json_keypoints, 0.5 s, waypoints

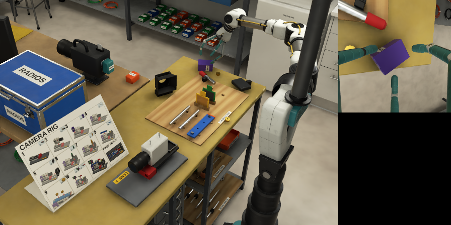R 660 -589 87, 40 22 -89, 84 -47 26, 77, tips 0 -45 199, 39 23 199, -39 22 199. Base. Camera -291 1144 1300, 44 -63 -64, -81 -58 1
{"arm": {"points": [611.6, -615.8, 193.3, 619.0, -566.1, 74.0, 700.7, -612.1, 99.5], "thumb": [0.0, -44.7, 199.5], "index": [39.3, 22.5, 199.3], "middle": [-39.0, 22.5, 199.4]}, "base": [0.0, 0.0, 0.000]}

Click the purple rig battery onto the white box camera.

{"arm": {"points": [614.9, -630.5, 188.3, 623.0, -578.5, 70.1, 703.5, -626.7, 94.1], "thumb": [0.0, -46.3, 199.2], "index": [39.3, 22.5, 198.8], "middle": [-38.5, 22.8, 199.4]}, "base": [0.1, 0.3, 0.000]}
